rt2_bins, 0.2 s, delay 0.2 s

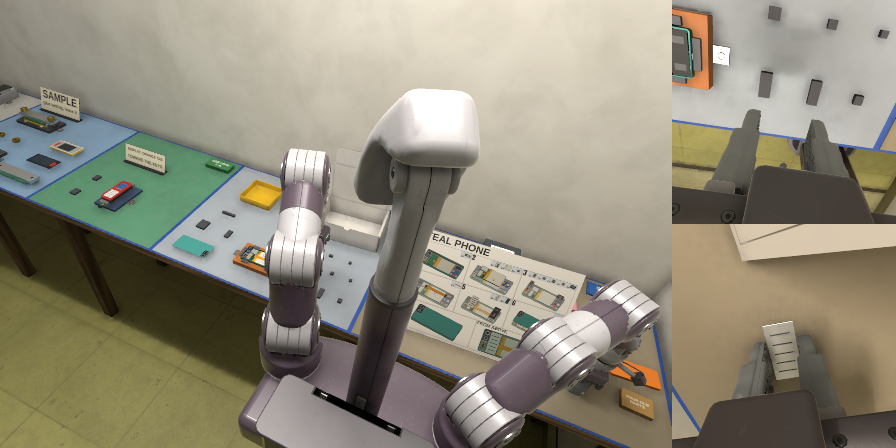R 427 -470 12, 0 0 -100, 100 0 0, 25. L 398 313 135, 0 0 -100, 0 -100 0, 40. Base. Camera -350 -37 1008, 70 26 -67, 41 -91 8

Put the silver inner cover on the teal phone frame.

0 128 129 125 128 128 128 202 128 128 128 128 128 128 148 128 128 128
